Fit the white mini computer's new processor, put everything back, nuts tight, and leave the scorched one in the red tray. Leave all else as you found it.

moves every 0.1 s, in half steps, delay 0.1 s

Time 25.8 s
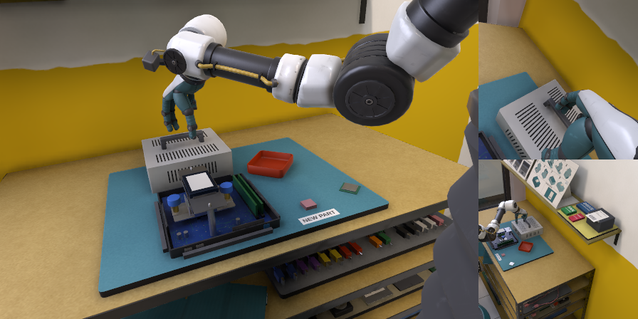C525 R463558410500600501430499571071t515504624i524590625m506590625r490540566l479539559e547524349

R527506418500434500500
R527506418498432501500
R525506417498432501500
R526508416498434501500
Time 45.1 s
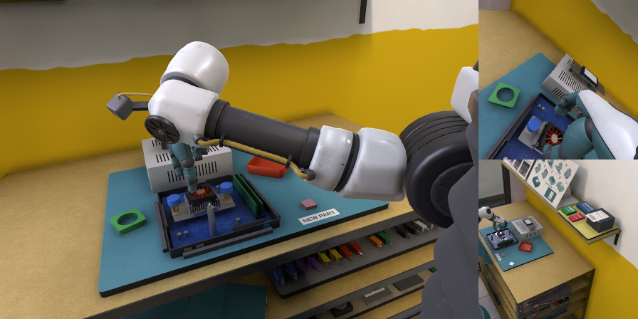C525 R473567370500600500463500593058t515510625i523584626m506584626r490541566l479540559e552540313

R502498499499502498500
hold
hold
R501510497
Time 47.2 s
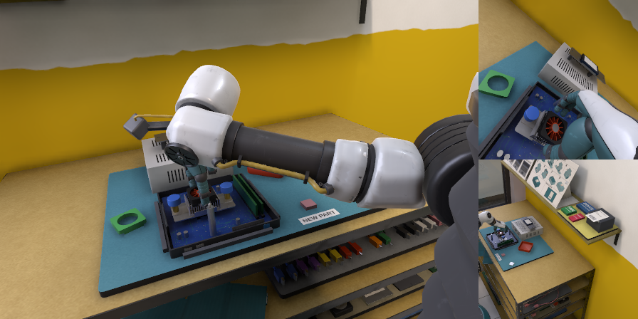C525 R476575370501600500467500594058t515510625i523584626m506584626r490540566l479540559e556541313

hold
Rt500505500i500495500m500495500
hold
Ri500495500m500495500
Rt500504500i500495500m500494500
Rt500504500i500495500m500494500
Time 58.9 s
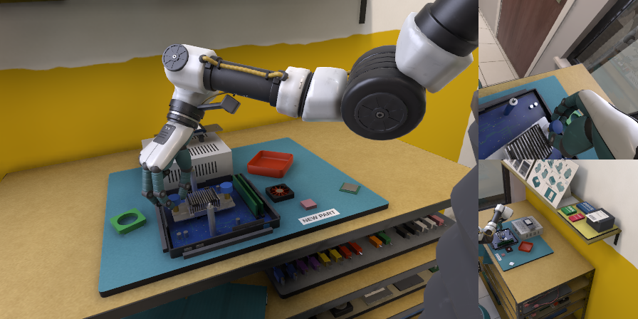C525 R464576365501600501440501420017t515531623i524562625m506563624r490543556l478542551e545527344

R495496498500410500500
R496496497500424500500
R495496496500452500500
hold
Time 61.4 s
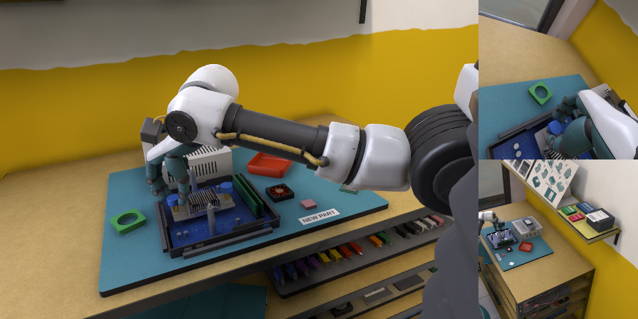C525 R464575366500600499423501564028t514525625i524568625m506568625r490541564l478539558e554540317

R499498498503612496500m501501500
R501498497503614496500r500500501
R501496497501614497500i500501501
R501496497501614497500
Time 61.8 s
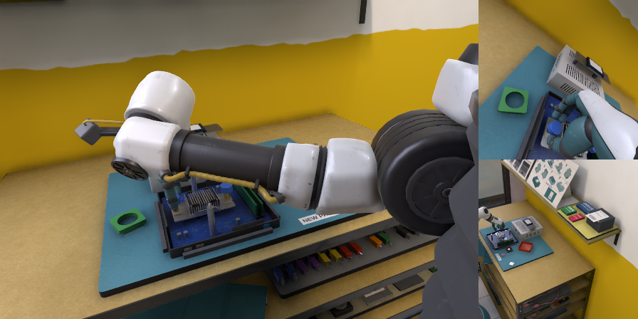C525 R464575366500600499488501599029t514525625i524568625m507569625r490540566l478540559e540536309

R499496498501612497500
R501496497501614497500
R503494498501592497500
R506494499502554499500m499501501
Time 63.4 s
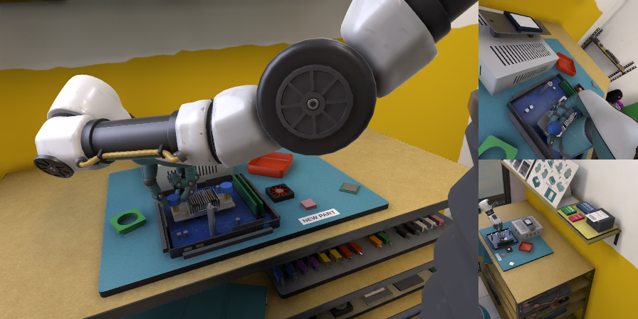C525 R464575366501600500578499563019t515527624i524560626m506563625r490540566l478540559e516519316

R501496497500496500500t501512497i499495498r500500497l501501497
R502496499500460500500i499494498m500494498r500500497
R502498499500418500500r500500497l500500498
R501496497501390502500t502512497i499493498r500500497l500500498
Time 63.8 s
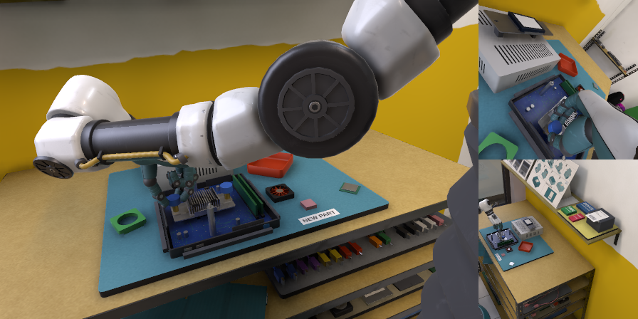C525 R464575366501600500572500569017t515530624i524562626m506563626r490540562l479540556e518520315

R501496497501382502500t502514496m500493497r500500497l500500498
R500496500501382502500t501515496i498492498l500501498
R500496500500380500500r500501498l500501498
R500496500500380500500l500501498
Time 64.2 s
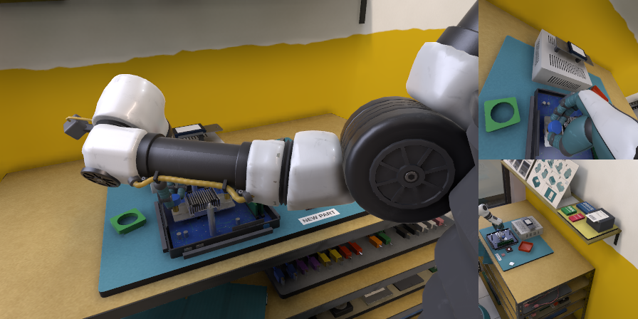C525 R464575365500600499504501600017t516530624i524561626m506562625r490540559l479541553e536534309

R499496498501382502500
R499496498501384502500r499501499
R499496498501382502500
R499496498501384502500
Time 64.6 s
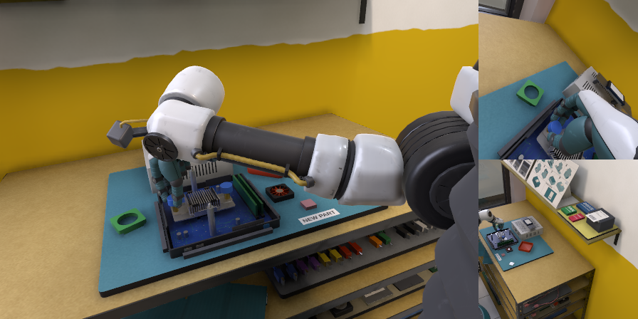C525 R464575365501600500430501571017t516529625i524561626m506562625r490541557l478542552e552539314

R499496498500382500500r500501499l500500499
R499498498500382500500
R499498498497382499500
R499496498497382499500t499516495m500495498
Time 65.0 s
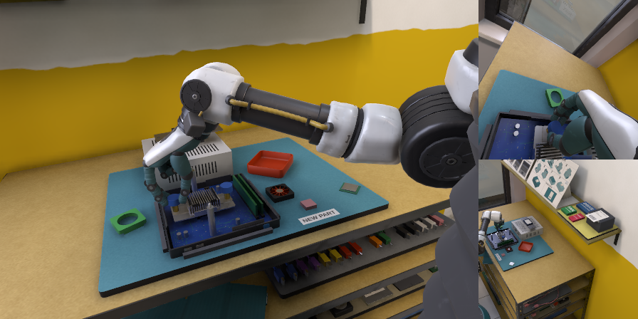C525 R464575365501600501400501500017t516529625i524561626m506562625r490542556l478542551e558537332

R499496498497384499500
R499496498497382499500
R497496499497382499500
R497496499497394499500
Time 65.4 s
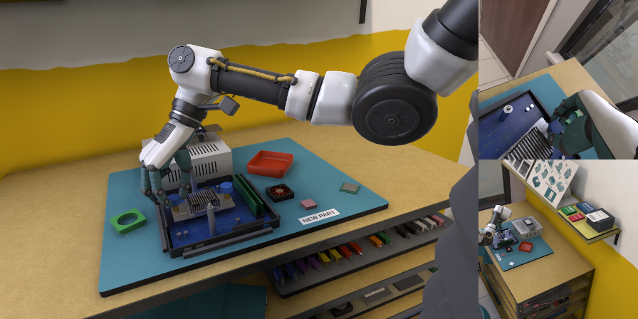C525 R464575365501600501431501428017t516530624i524561626m506562625r490542556l478542551e546527344

R499496498499404498500
R499496498499420498500t497515496r500501500
R498496497499450498500
hold
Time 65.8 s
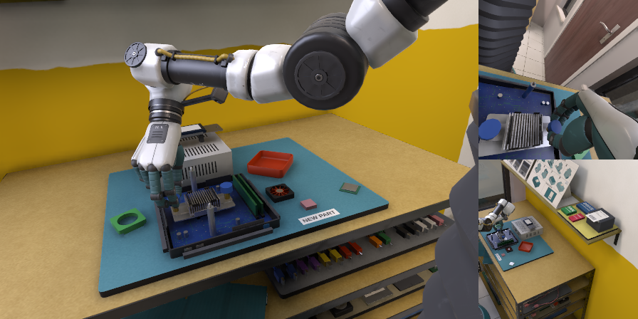C525 R464575366500600500489500401017t517530624i524562626m506562625r490543556l478542551e525514344

R500496496500496500500
hold
hold
Rt498514496
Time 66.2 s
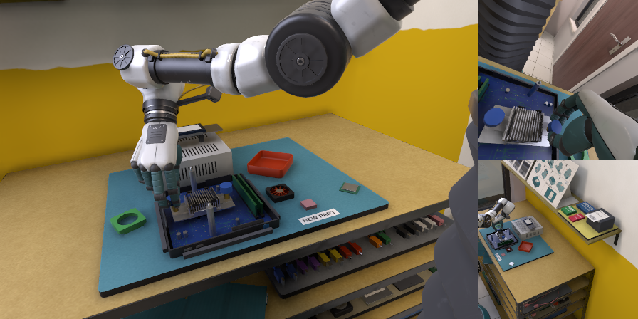C525 R464575366500600500498500400017t516530625i524562626m506563625r490543556l478542551e521511343

R500496496499504498500t499507498i499496499m500497499
R500496496500510500500t500499500i500501500m500501500
R498496497500522500500t500498500i500503500m500502500
R498496497500538500500t500496500i500504500m500504500
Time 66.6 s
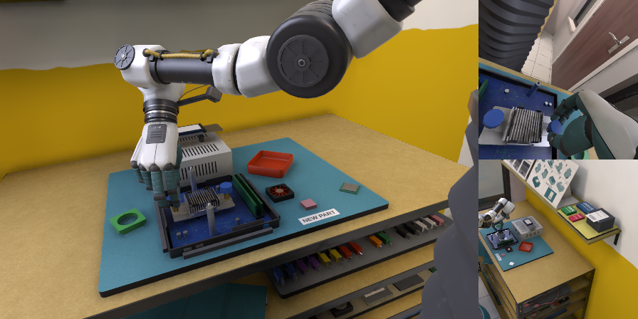C525 R464575365500600500496500400018t516529625i524562626m506563625r490543556l478542551e522512344

R501496497499564498500t499495500i499507500m500505500r500498502l500499502
R505496497499586498500i500505499r500499503l500499503
R505496497500600500500t499499500i500502499r500498507l501498506
R503496496500608500500l501500504
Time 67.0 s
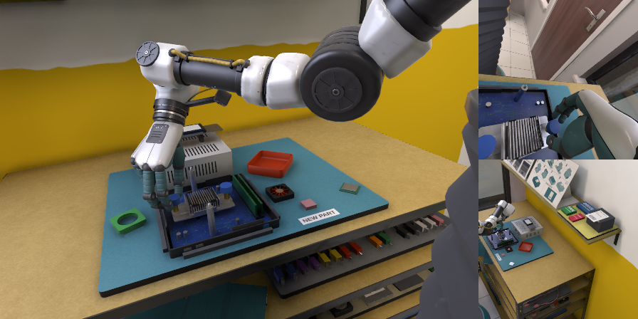C525 R463575366501600500458501409029t516524625i524569626m506568625r490542558l478541552e535521345

R503498496500610500500r500500504l500500502
R501498497500614500500r500500502l500500502
R501498497501614502500t501499500r500500502
R501498497501612502500
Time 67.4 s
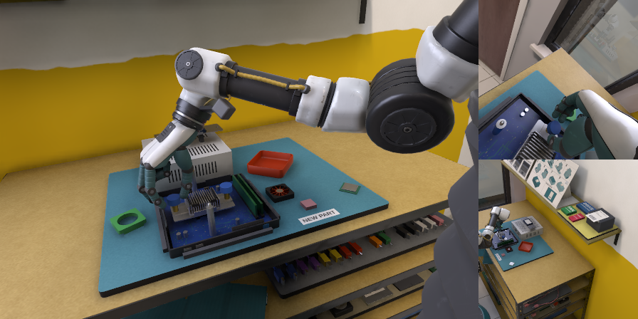C525 R463575365501600500407501462028t514526624i524569625m506569625r490541564l478540557e554532340

R501498497501612502500r500499501l500500501
R500498500502614499500r500499501
R500498500502612499500l501500501
R499498498501614497500
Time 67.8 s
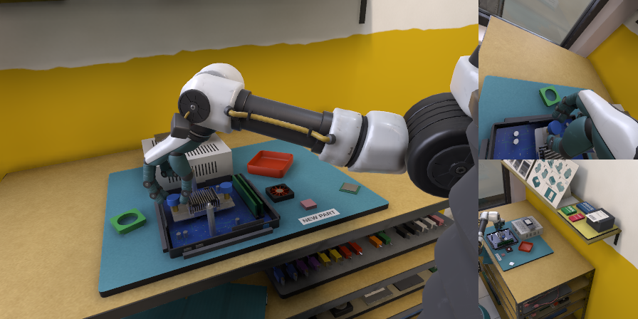C525 R464575365500600499407500537029t515525624i524569625m506569625r490540566l478540558e557539324

R499500498501614497500
R499498498503612496500l500499501
R501498497503612496500
R501496497503612496500
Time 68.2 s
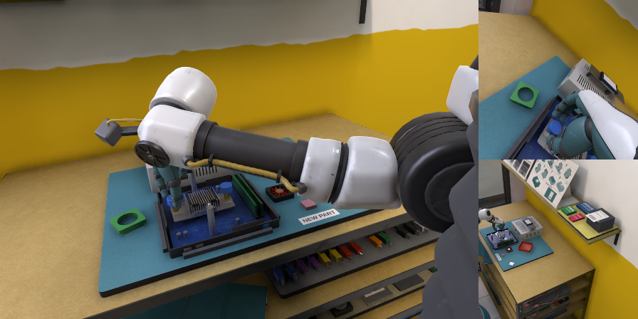C525 R464575366499600499459501591029t515525624i524569625m506569625r490540566l479539559e546538310

R501498497501614497500
R501496497502612499500
R502496499502614499500
R503496498501610497500
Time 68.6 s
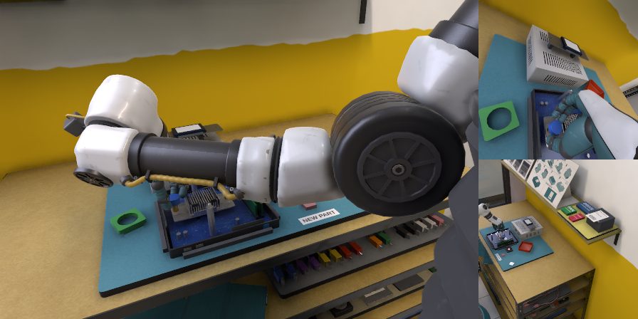C525 R463575366499600499534501594029t515525624i524569625m506568625r490540566l479539560e529530310

R503494498501578497500m500502501
R505492497501538497500m500503501
Rm500504501
hold
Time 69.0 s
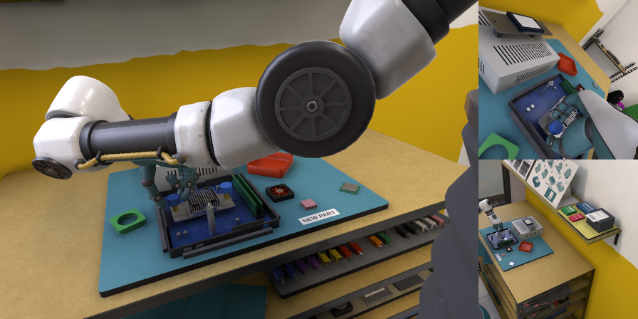C525 R463575366501600500578499563028t515525624i524569625m506566625r490540566l479539560e516519315

Rm500504501
hold
Rt500504500i500497500m500499501
Rt500505500i500496500m500496501
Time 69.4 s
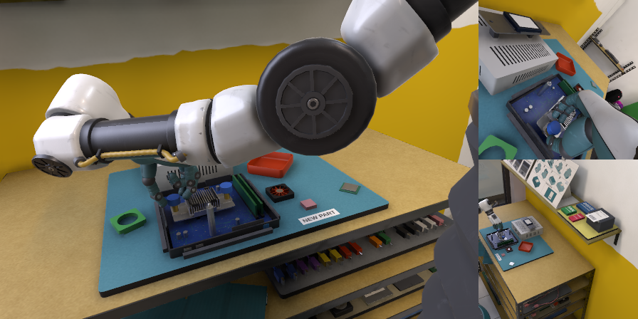C525 R464574365501600500578499563029t515525624i524569625m506568625r490540566l479539560e516518316

R500500500t500505500i500496500m500496500
Rt499500500i500496500m500495500
Rt500499500i500496500m500495500
Ri500495500m500498500
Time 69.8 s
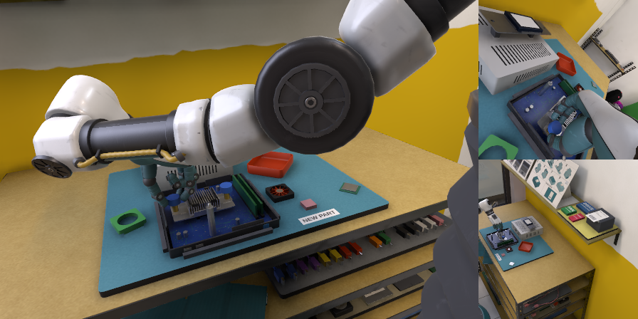C525 R464575366501600500578499563021t515528625i524564625m506564625r490540566l479539560e516518316

R501496497i500495500m500501500
Ri500495500
Rt501506499i499499500m500496499
Rt501511497i499497498m500494498r500500498l501501498
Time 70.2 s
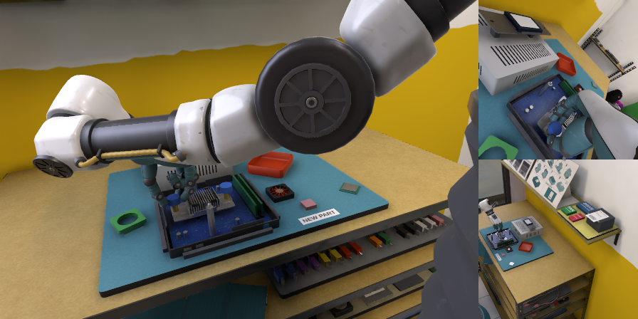C525 R464575366501600500578499563020t515527625i524560626m506563626r490540566l479539560e516518316

R500496496499496503500r500500497
R501496497499464503500t501511497i499495498m500494498r500500497l501500497
R501496497500422500500t501509498r500500497l500500497
R501496497500392500500t501511497i499494498m500493497r500500497
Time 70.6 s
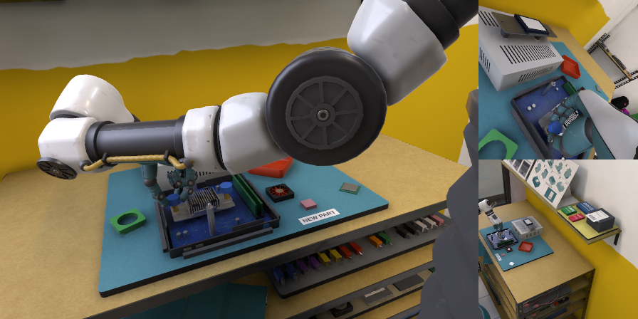C525 R464575366500600499567500574018t515529624i524561625m506562626r490540563l479539557e518521315

R501496497500382500500t500512497i499493498r500500497l500500498
R501496497501384502500t500514497i499492498m500492497r500500497l500501498
R499496498503384501500l500501498
R501496497501382502500t500514496r500501497l500501498
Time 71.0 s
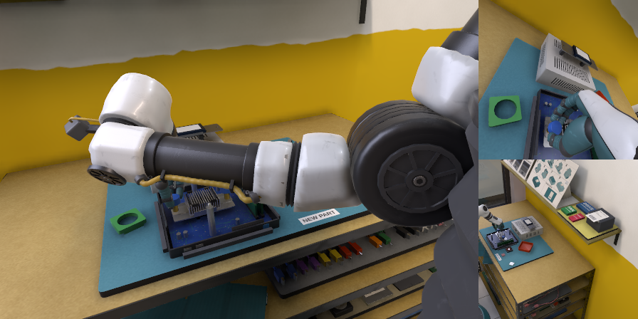C525 R463575366500600499495501600017t515529624i524561625m507562625r490540559l479540554e536534309

R501496497500382500500
R502496499500382500500t501514496i498494498l500501498
R500496500500384500500m499492497r499501499
R500496500500384500500
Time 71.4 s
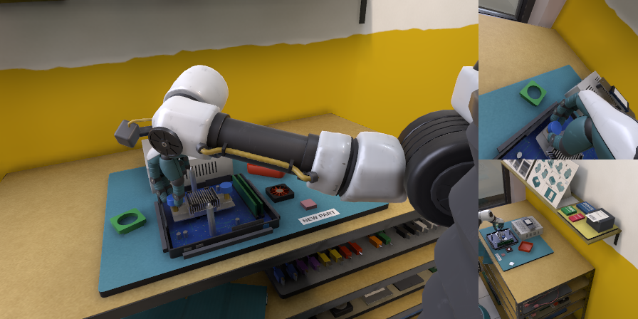C525 R463575365501600500425501566017t515529625i524560625m507562625r490541557l478541552e551539314

R502498499500382500500
R502498499500384500500m500493497r500502499
R500496500500382500500
R500496500497382499500
